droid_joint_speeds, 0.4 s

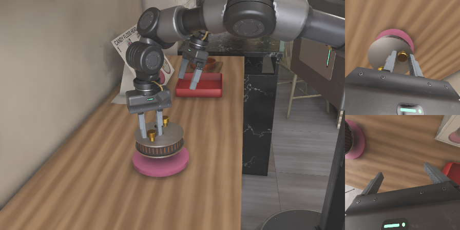R joints 115 25 -108 120 -69 -3 -10, 521 -144 147, 33 9 -94, 25 -97 0, 110. L joints 112 5 -131 62 -66 37 69, 653 170 126, 0 0 -100, 98 22 0, 33. Torso joints 704. Base. Camera 629 941 562, -4 -89 -45, -100 7 -5

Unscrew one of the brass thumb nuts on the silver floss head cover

[0.00, 0.00, 0.00, 0.00, 0.00, 0.00, 0.00, 0.00, 0.01, 0.01, -0.01, 0.03, 0.03, -0.01, -2.22, 0.70, 0.000, 0.000, 0.000, 0.000]
